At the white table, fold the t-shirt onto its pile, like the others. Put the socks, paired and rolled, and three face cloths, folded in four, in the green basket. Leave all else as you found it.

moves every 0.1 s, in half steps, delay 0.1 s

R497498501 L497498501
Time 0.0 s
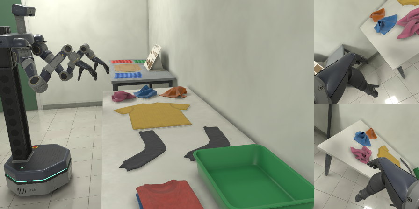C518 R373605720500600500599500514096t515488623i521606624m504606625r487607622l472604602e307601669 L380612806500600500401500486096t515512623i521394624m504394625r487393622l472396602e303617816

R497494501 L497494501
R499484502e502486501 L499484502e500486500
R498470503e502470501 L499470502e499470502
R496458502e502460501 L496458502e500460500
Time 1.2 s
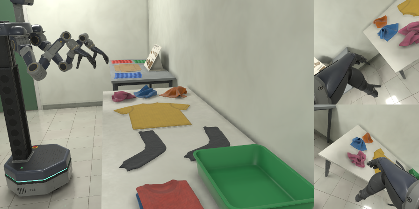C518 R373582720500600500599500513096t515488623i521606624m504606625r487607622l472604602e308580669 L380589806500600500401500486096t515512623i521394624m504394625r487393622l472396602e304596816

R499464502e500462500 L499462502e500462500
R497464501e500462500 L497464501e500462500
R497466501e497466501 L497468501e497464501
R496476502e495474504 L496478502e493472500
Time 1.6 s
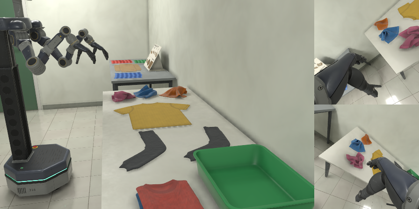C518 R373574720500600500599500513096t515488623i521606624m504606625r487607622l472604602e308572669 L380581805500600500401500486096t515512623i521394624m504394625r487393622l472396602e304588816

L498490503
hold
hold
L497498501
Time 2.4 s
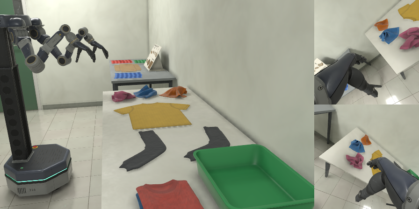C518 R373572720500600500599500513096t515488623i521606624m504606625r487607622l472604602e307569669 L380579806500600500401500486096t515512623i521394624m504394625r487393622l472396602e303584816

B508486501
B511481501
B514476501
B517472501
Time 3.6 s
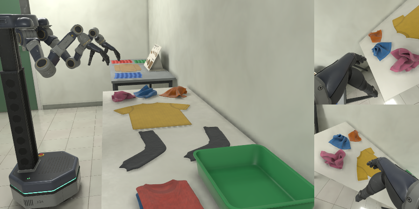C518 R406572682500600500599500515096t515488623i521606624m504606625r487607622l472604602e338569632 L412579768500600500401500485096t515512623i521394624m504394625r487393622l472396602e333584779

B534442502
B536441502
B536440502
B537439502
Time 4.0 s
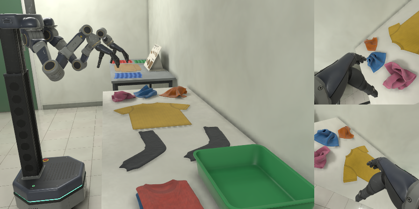C518 R425572659500600500599500515096t515488623i521606624m504606625r487607622l472604602e358569610 L431579745500600500401500485096t515512623i521394624m504394625r487393622l472396602e351584757

B537438502
B537438502
B536439502
B535440502
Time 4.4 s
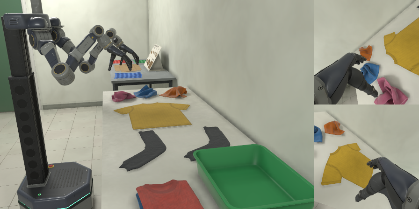C518 R446572635500600500599500516096t515488623i521606624m504606625r487607622l472604602e379569585 L451579721500600500401500484096t515512623i521394624m504394625r487393622l472396602e371584732

B535442502
B534443502
B532445502
B531448502
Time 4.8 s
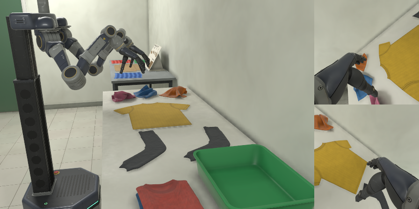C518 R466572612500600500599500516096t515488623i521606624m504606625r487607622l472604602e399569562 L470579698500600500401500483096t515512623i521394624m504394625r487393622l472396602e391584709

B530451502
B527454502
B525458501
B523462501
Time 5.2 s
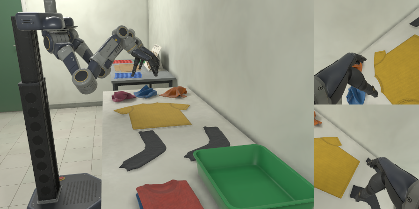C518 R481572596500600500599500517096t515488623i521606624m504606625r487607622l472604602e416569543 L485579682499600500401500483096t515512623i521394624m504394625r487393622l472396602e407584690

B520466501
B517470501
B515475501
B513480501
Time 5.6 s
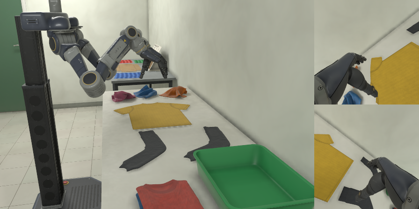C518 R492572582500600500598500517096t515488623i521606624m504606625r487607622l472604602e428569529 L496579668499600500402499483096t515512623i521394624m504394625r487393622l472396602e419584676

B509485501
B506489500
B503494500
hold
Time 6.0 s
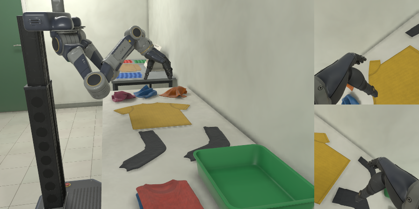C518 R498572576500600500598500517096t515488623i521606624m504606625r487607622l472604602e434569523 L502579662499600500402500482096t515512623i521394624m504394625r487393622l472396602e424584670

hold
hold
hold
hold
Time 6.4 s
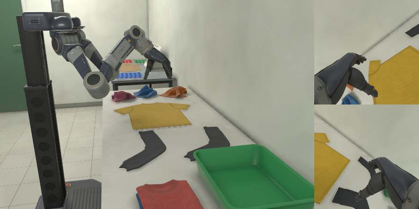C518 R498572576500600500598500518096t515488623i521606624m504606625r487607622l472604602e434569523 L501579663500600500402500482096t515512623i521394624m504394625r487393622l472396602e424584669

hold
hold
hold
hold
R489506462500508500500
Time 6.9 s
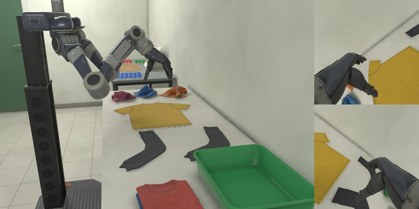C518 R498572576500600500598500517096t515488623i521606624m504606625r487607622l472604602e434569523 L502579662500600500402500482096t515512623i521394624m504394625r487393622l472396602e424584669

R479512421500516500500
R476514404500518500500
R475514406500518500500e437520476
R475514408500518500500e439516480
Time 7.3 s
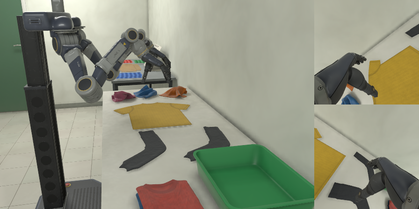C518 R495574562500600500600500508096t515488623i521606624m504606625r487607622l472604602e425573519 L502579662500600500402500482096t515512623i521394624m504394625r487393622l472396602e424584669

R477514409498518499500e442518487
R477514409498518499500e446516492
R477514409499518502500e449514494
R477514409499518502500e456512495
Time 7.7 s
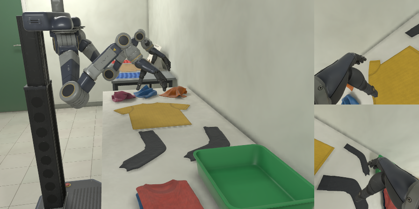C518 R490578541500600500600500494096t515488623i521606624m504606625r487607622l472604602e411577515 L502579662500600500402500482096t515512623i521394624m504394625r487393622l472396602e424584669

R478514408500518500500e457510496
R476512407498518499500
R475512408498518499500
R477514409500518500500
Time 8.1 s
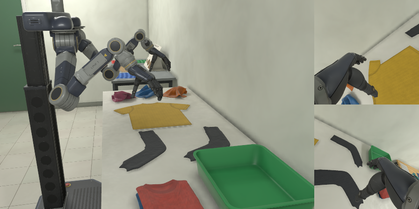C518 R485581520500600500598500480096t515488623i521606624m504606625r487607622l472604602e401580515 L502579662500600500402500482096t515512623i521394624m504394625r487393622l472396602e424584669

R477514409500518500500
R477514409498518499500e475496494
R477514409497520501500e477492492
R477512409497520501500e493500500
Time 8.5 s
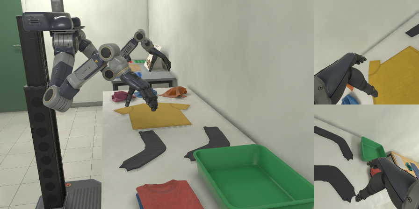C518 R481585502500600501595500468096t515488623i521606624m504606625r487607622l472604602e394581515 L502579662500600500402500482096t515512623i521394624m504394625r487393622l472396602e425584669

R477512409498518499500e506506506
R477514409500518500500
R477514409500518500500
R475514408498518499500
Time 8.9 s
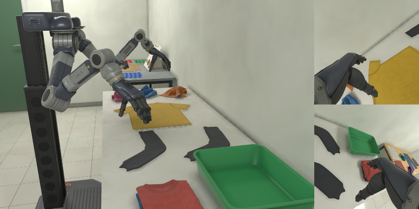C518 R476589478500600500588500453096t515488623i521606624m504606625r487607622l472604602e394580515 L502579662500600500402500482096t515512623i521394624m504394625r487393622l472396602e424584669

R475512408498518499500
R477512409498518499500
R477514409498518499500e503474481
R477514409498518499500e505470477
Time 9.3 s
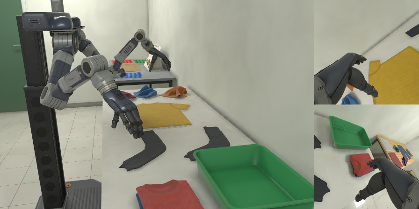C518 R471592457500600501581500442096t515488623i521606624m504606625r487607622l472604602e394577512 L502579662500600500402500482096t515512623i521394624m504394625r487393622l472396602e424584669

R478510415497518501500e511470479
R486506451
R495500485498504499500
hold
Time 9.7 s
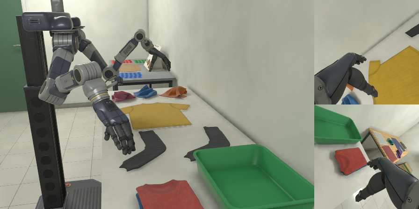C518 R467595440500600500574500433096t515488623i521606624m504606625r487607622l472604602e395571508 L502579662500600500402500482096t515512623i521394624m504394625r487393622l472396602e424584669

hold
hold
hold
R496496502
R495496504
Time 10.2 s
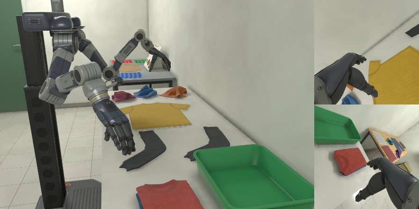C518 R467595440500600500573500432096t515488623i521606624m504606625r487607622l472604602e395571508 L502579662500600500402500482096t515512623i521394624m504394625r487393622l472396602e424584669

hold
hold
hold
R498498522500496500500t500508501i500492501m500492500r500492500l500494503 L487500501t500492501i500508501m500508500r500508500l500506503
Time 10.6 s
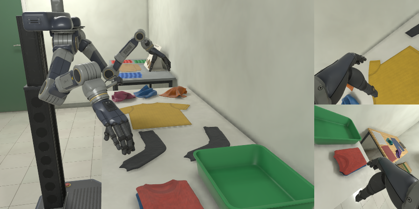C518 R467595440500600500574500432096t515488623i521606624m504606625r487607622l472604602e395571508 L502579662500600500402500482096t515512623i521394624m504394625r487393622l472396602e424584669

R499498542500492500500t500512501i500488501m500488500r500488500l500491505 L477502502500498500500t500489501i500512501m500512500r500512500l500509505
R497496553500492500500t500512501i500487501m500488500r500488500 L472504503500496500500t500488501i500513501m500512500r500512500
R496496559500492500500t500512500i500489500m500488500r500488500l501494503e500534526 L470504502t500488500i500511500m500512500r500512500l501506503
R497498564500490500500t500502500i500499500m500499500r500494500l501494502e507540533 L467508500500498500500t500496500i500501500m500501500r500506500l501505502
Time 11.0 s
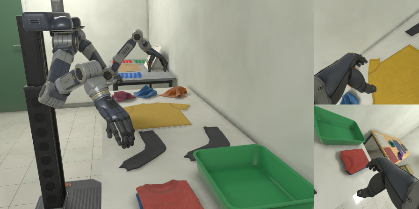C518 R467595449500600499577500436077t515501624i521592626m504594625r488594622l472596607e393575510 L497580662500600500402500481077t515500624i521408626m504406625r488406622l472404607e422586669

R499500568500488500500t500512500i500495500m500497500r500494500l500493502e512540536 L466508502500496500500t501482500i500508500m500505500r500506500l501507502
R499500573502488501500t500504500i500498500m500496500l500498501e511538538 L464508501500496500500t500495500i500504500m500505500r500504500
R498500577502486501500t500504500i500496500m500495500r500497500l499499500e512536541 L461510501500496500500i500503500m500505500l500503500
R497500579500486500500i500497500m500495500r500498500e506534539 L458512502500496500500t500498500i500502500
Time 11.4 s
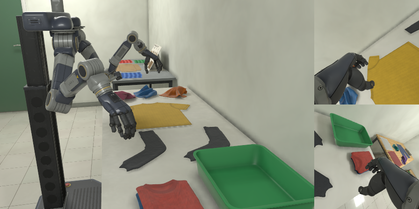C518 R467595463500600500582500442063t515510625i521587626m504589625r488587622l473587610e395584519 L491581662500600500402500478058t516487625i521415626m504412625r488413622l473414610e418590669

R498502582500486500500t501515499i500493500 L457514501500496500500t500502500i500501500m500502500l499497499
R499504587502486501500t499500500i500499500 L457516501500496500500l499498499
R500504590502486501500t500497500 L457516501499494502500m500501500l499497499
R499504592500484500500 L456518503499494502500l499497499
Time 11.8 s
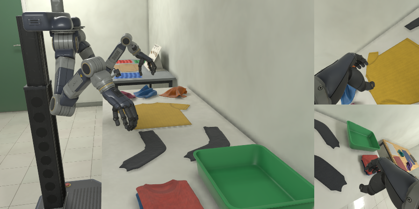C518 R467596483500600499588500452054t515514625i521583626m504584625r488585622l472587609e395592528 L481585662500600500403500475059t515490625i521416626m504415625r488415622l474417611e411595670

R499506594500484500500 L456520503500496500500l499496499
R498508596502484501500 L456522503500496500500
R500508597502484501500e490520541 L456522503500494500500
R500510597500484500500e489518543 L457526501500494500500
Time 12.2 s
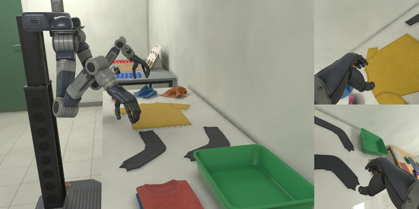C518 R467598504500600499593500463060t515510625i521584626m504584625r488585622l472587609e394598538 L471590663500600500404500471059t515490625i521416626m504415625r488415622l473415610e402599670

R498512596502484501500 L457528501500494500500l499497499
R500512597503484499500 L458528502
R502514598501484498500 L460528503500496500500
R500516597500482500500 L460532503500494500500
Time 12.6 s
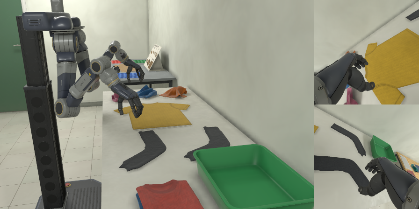C518 R468600526500600500597500475060t515510625i521584626m504584625r488585622l472587609e392602549 L462596663500600500406500467060t515490625i521416626m504415625r488415622l473416610e390603671

R501518595500482500500 L461532501500494500500l500498499
R500520593500484500500 L462532500500494500500l499497499
R501522591500484500500 L465534499500496500500l499497499
R502524589500486500500 L467534503500496500500
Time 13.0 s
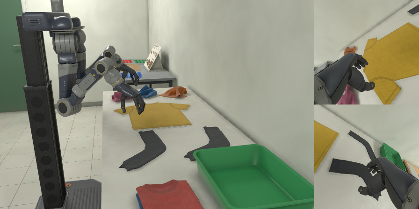C518 R469604544500600500599500486060t515510625i521584626m504584625r488585622l472587609e389605564 L455603663500600500407500463060t515490625i521416626m504415625r488415622l473417611e377605674

R502524587502486501500 L468534501499496502500
R501526581502486501500 L471534501500494500500
R500528578500486500500e473490561 L472532499
R502528575500486500500e472488558 L474532500500496500500
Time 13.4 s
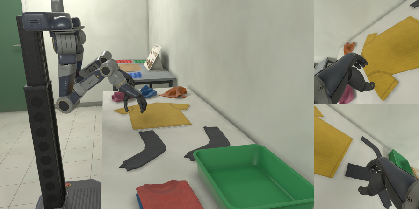C518 R469611566499600500600501499060t515510625i521584626m504584625r488585622l472587609e384604577 L448612663500600500409500459060t515490625i521416626m504415625r488415622l473417611e365605676

R503528570501486498500e475488543 L476532501500496500500
R501530565501488498500e475490532 L478530500500496500500
R502530560500490500500e478490524 L480528502500496500500
R503528554500490500500 L481526500500496500500
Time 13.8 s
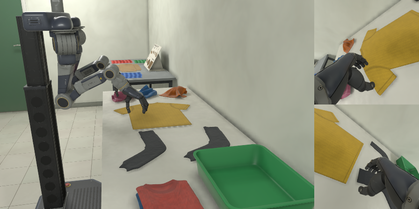C518 R470618581500600500600500509060t515510625i521584626m504584625r488585622l472587609e378602587 L443618663500600500410500457060t515490625i521416626m504415625r488415622l473417611e355603679

R502526549500490500500 L482524498
R500526545501490498500 L484522499500498500500
R501522536501492498500 L488520500500498500500
R499512521 L493510500500498500500
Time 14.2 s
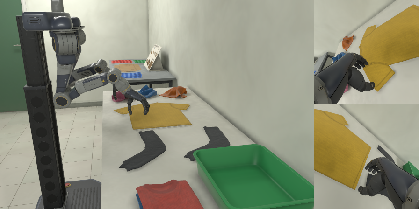C518 R471624592500600500599500516060t515510625i521584626m504584625r488585622l472587609e374600590 L440624663500600500411500455060t515490625i521416626m504415625r488415622l473417611e348600680

L496502500
hold
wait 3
R499500497
L498498499
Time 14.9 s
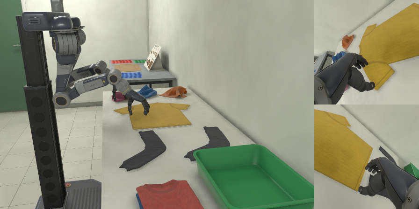C518 R471625594500600500599500517060t515510625i521584626m504584625r488585622l472587609e374600591 L439625663500600500411500454060t515490625i521416626m504415625r488415622l473417611e347600681

hold
R498498499
hold
hold
R510534499 L510534492
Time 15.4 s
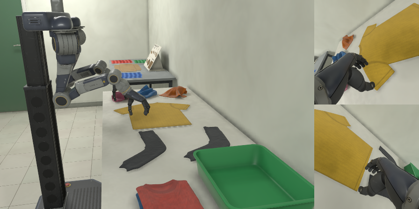C518 R471625593500600500599500517060t515510625i521584626m504584625r488585622l472587609e374600590 L439625663500600500411500454060t515490625i521416626m504415625r488415622l473417611e347600681

R519564500e501498506 L520564484
R513556499e499498509 L515556488
R503534499e495496508 L503534495
R497516501e496496507 L496516500
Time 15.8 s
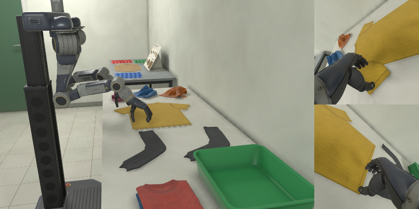C518 R474635593500600500599500517060t515510625i521584626m504584625r488585622l472587609e374600591 L442636661500600500411500454060t515490625i521416626m504415625r488415622l473417611e348600680

hold
hold
hold
hold
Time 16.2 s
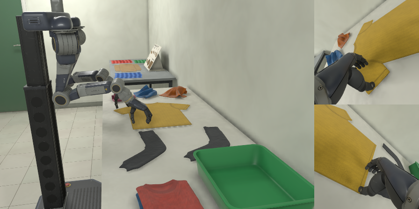C518 R474637593500600500599500517060t515510625i521584626m504584625r488585622l472587609e373599592 L442637661500600500411500454060t515490625i521416626m504415625r488415622l473417611e347600681

hold
R498500499 L498500499
R498502499 L498502499
R498504499 L498504499
R497506501
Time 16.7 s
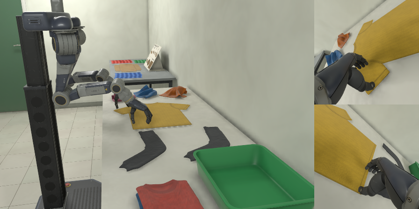C518 R474637593500600500599500517060t515510625i521584626m504584625r488585622l472587609e373599592 L442637661500600500411500454060t515490625i521416626m504415625r488415622l473417611e347600681

R497506501 L497502501
R498506499 L497502501
R498506499 L498502499
R498506499 L498502499
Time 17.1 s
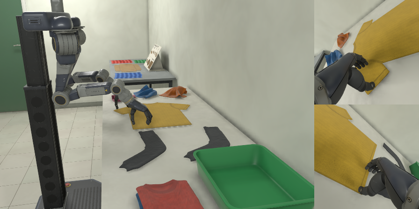C518 R474639593500600500599500517060t515510625i521584626m504584625r488585622l472587609e373599592 L442638661500600500411500454060t515490625i521416626m504415625r488415622l473417611e347600681

R498506499 L498502499
R498506499 L498504499
R497506501 L498504499
R497506501 L497504501
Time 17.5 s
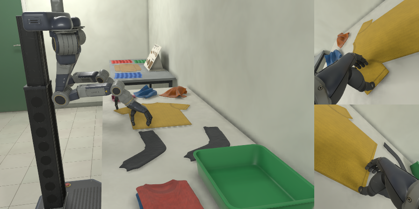C518 R474640593500600500599500517060t515510625i521584626m504584625r488585622l472587609e373599592 L442639661500600500411500454060t515490625i521416626m504415625r488415622l473417611e347600681

R498506499 L497504501
R498506499 L498504499
R498504499
L498500499
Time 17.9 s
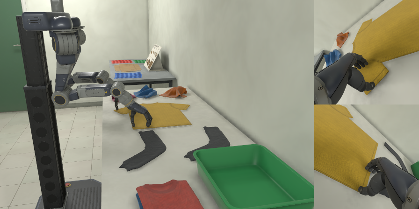C518 R474642593500600500599500517060t515510625i521584626m504584625r488585622l472587609e372599592 L442640661500600500411500454060t515490625i521416626m504415625r488415622l473417611e347600681

hold
hold
R498500499 L500504500
R498504499 L500510500
R498506499 L498514499
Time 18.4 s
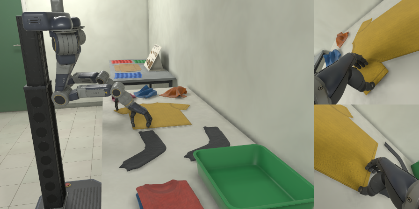C518 R474642593500600500599500517060t515510625i521584626m504584625r488585622l472587609e372599593 L442641661500600500411500454060t515490625i521416626m504415625r488415622l473417611e347600681

R498506499 L497518501
R498506499 L497516501
R498506499 L497510501i500499500
hold
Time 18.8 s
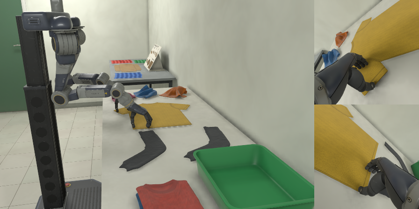C518 R474643593501600500599499517060t515510625i521584626m504584625r488585622l472587609e372599593 L442643661501600500411501454060t515491624i521416626m504416625r488415622l473417611e346600681

R498508499 L497508501t499500500
L496506500
R498506499t499499500m500501501 L496504500i500499499
hold
Ri500500499 L498504499
hold
Li500500501
hold
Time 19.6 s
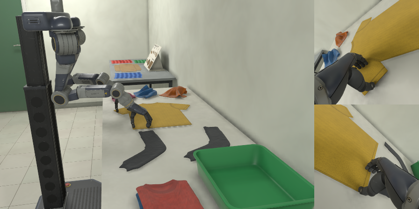C518 R474643593501600500599499517060t515509625i521584625m504584625r488585622l472587609e372599593 L442643661500600500411500454060t515491624i521415625m504415625r488415622l473417611e346600681

Ri500500501
hold
Rm499501500
hold
Rt500504500i500496500m500495500r500495500l500496500 Lt500495500i500504500m500505500r500505500l499497498
Ll499497498
Rt500504500i500496500r500495500l500496500 Li500504500m500505500r500505500l499497498
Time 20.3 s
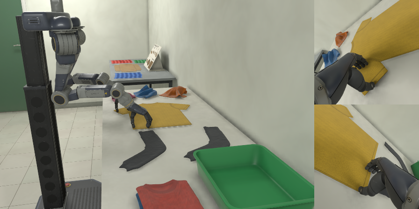C518 R474643593501600500599499517058t515510625i521583626m504583625r488582622l472585610e372599593 L442643661500600500411500454057t515490624i521417626m504417625r488417622l473417611e346600681

Rt500504500i500495500m500495500r500495500l500496500 Lt500495500i500505500m500505500r500505500l499497498
Rt500504500i500495500r500495500l500496500 Li500505500m500505500r500505500l499497498
Rt500504500i500495500m500495500r500495500l500496500 Lt500496500i500505500m500505500r500505500l499495498
Rt500504500i500495500m500496501r500495500l500496500 Lt500496500i500506500m500505500r500505500l499492498
